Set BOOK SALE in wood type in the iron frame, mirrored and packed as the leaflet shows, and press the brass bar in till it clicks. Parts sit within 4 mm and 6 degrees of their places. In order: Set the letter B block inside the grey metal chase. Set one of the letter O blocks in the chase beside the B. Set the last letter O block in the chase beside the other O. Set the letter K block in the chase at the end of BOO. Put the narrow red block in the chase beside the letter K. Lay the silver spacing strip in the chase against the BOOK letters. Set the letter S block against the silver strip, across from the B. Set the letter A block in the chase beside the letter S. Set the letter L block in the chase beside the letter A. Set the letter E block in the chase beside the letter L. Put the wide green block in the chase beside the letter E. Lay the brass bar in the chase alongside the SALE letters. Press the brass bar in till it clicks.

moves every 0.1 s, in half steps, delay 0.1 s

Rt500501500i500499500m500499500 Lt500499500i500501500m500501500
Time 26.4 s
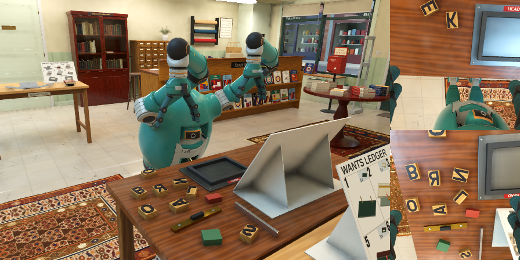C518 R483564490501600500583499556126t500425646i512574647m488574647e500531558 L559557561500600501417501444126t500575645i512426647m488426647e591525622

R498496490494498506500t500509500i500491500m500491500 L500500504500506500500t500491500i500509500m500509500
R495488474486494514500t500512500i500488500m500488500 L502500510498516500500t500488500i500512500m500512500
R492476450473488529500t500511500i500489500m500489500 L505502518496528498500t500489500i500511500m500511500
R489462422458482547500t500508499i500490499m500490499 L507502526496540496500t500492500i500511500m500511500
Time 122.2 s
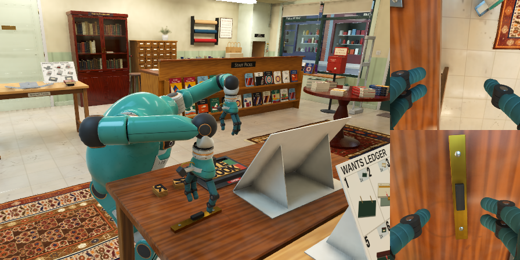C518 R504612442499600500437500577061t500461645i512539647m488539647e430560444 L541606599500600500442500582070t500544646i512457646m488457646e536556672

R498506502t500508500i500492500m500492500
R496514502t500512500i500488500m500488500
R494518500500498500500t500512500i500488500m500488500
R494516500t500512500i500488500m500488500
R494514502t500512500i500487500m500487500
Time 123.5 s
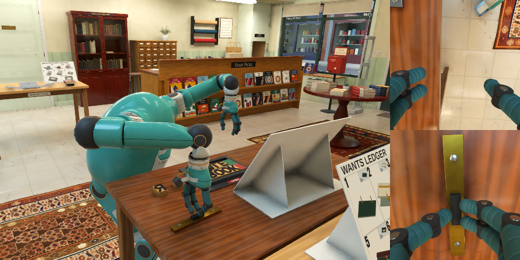C518 R502620442500600500435500576008t500488643i512513645m488514645e427561444 L541606599500600500442500582070t500544646i512457646m488457646e536556672

R500508500
R500512500
R500514500m500501500
hold
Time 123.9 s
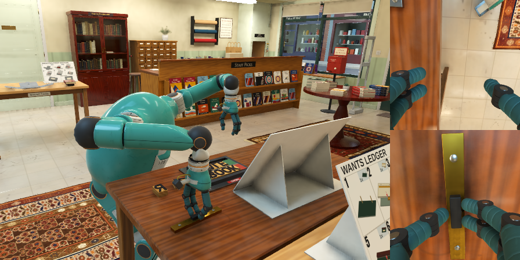C518 R502622443500600500435500576015t500483646i512516647m488516647e426561444 L541606599500600500442500582070t500544646i512457646m488457646e536556672

R500504500
R500502500
hold
Rt500505500i500495500m500496500
R500500500m500495500
R500498500t500506500i500494500
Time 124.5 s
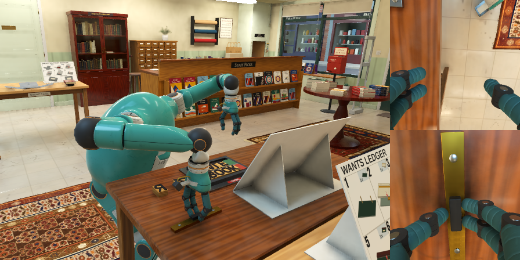C518 R502623443500600500435500576015t500483646i512516647m488516647e427561444 L541606599500600500442500582070t500544646i512457646m488457646e536556672

R500500498498500500500t500501499i500493499m500494499
Rt500503499i500497499m500498499
Rt500509496i500493497m500494497
Rt500516493i500490495m500491496
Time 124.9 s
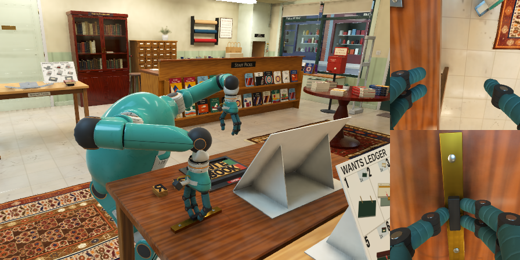C518 R502623443500600499435500576011t500485646i512513648m488513647e426561444 L541606599500600500442500582070t500544646i512457646m488457646e536556672

Rt500519491i500486494m500487495
hold
R500496500
R500474500m500486494
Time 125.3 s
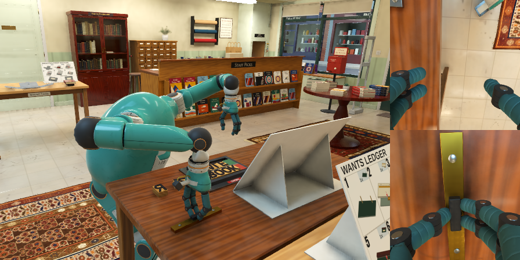C518 R502623443500600499435500576009t500487645i512513647m488513647e427561444 L541606599500600500442500582070t500544646i512457646m488457646e536556672

R502448506t500516493
R507426528502500500500
R512420558502502500500
R517446595e526484503
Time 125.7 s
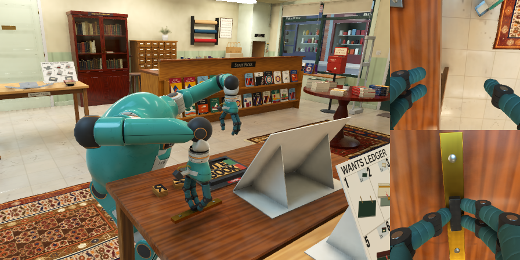C518 R502613445500600500435500576009t500487645i512513647m488513647e427560444 L541606599500600500442500582070t500544646i512457646m488457646e536556672

R522480621500502500500e536482503
R524496631
R522502633502502502500
R524500633
